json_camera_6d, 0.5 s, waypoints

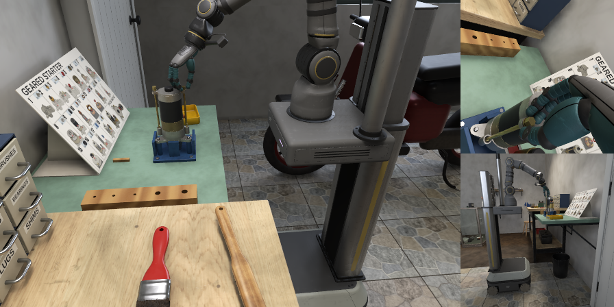R -135 -197 949, 0 85 53, -83 30 -48, 14, tips 13 26 105, 19 53 105, 5 52 105. Base. Camera 1379, 0 -85 -53
{"arm": {"position": [-0.135, -0.197, 0.949], "rotation": [0.565, 0.437, -0.700, -0.825, 0.304, -0.476], "gripper": 0.014, "thumb": [0.013, 0.026, 0.105], "index": [0.019, 0.053, 0.105], "middle": [0.005, 0.052, 0.105]}, "base": [0.000, 0.000, 0.000]}

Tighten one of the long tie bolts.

{"arm": {"position": [-0.136, -0.196, 0.949], "rotation": [0.973, -0.113, 0.199, 0.229, 0.519, -0.823], "gripper": 0.014, "thumb": [0.012, 0.025, 0.104], "index": [0.019, 0.052, 0.105], "middle": [0.006, 0.053, 0.105]}, "base": [0.000, 0.000, 0.000]}
